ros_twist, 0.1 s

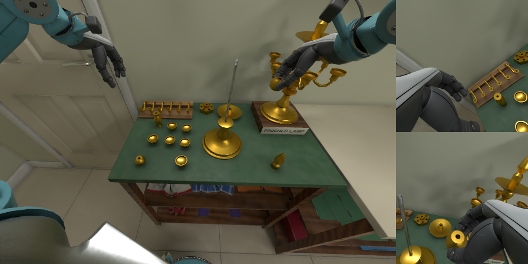R 597 -8 302, -5 45 -89, 99 12 0, 30, tips 15 24 124, 24 69 125, 6 69 125. L 448 437 286, 3 -6 -100, -89 -45 0, 50, tips 15 -14 124, 24 -79 125, 7 -79 125. Base. Camera 171 34 489, 63 30 -72, 43 -90 0

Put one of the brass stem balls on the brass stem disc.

right_twist: {linear: {x: -0.016, y: 0.160, z: 0.166}, angular: {x: 0.02, y: -0.03, z: 0.11}}
right_gripper: {position: 0.016}
right_thumb: {thumb_x: 0.000, thumb_y: 0.000, thumb_z: 0.000}
right_index: {index_x: 0.000, index_y: 0.000, index_z: 0.000}
right_middle: {middle_x: 0.000, middle_y: 0.000, middle_z: 0.000}
left_twist: {linear: {x: 0.000, y: 0.000, z: 0.000}, angular: {x: 0.00, y: 0.00, z: 0.00}}
left_gripper: {position: 0.050}
left_thumb: {thumb_x: 0.000, thumb_y: 0.000, thumb_z: 0.000}
left_index: {index_x: 0.000, index_y: 0.000, index_z: 0.000}
left_middle: {middle_x: 0.000, middle_y: 0.000, middle_z: 0.000}
cmd_vel: {linear: {x: 0.000, y: 0.000}, angular: {z: 0.00}}
